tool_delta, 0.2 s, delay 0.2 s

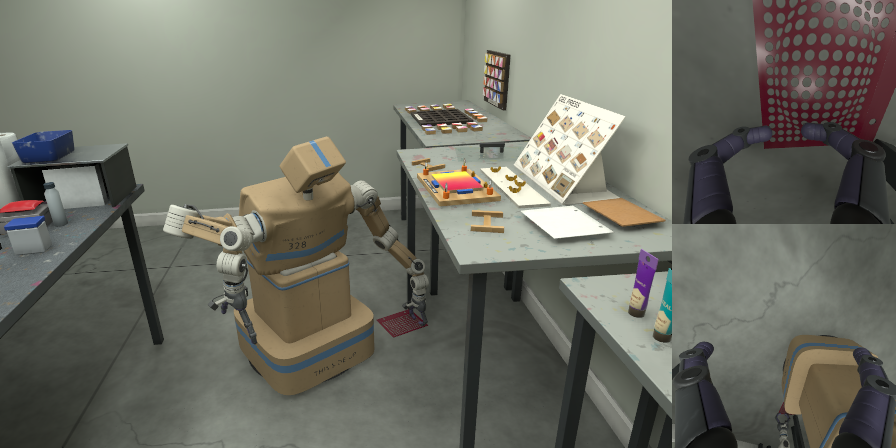R -354 874 1259, -8 99 11, -65 -14 75, 126, tips 0 -87 138, 0 87 138. L 311 1394 1967, -2 100 8, -47 -8 88, 30, tips 0 26 130, 0 -20 128. Base. Camera 1412, -2 40 92, 100 6 0

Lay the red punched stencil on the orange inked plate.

R500500500t500499500i500500500 L500501498501500499506t500500500i500494502 B500500500
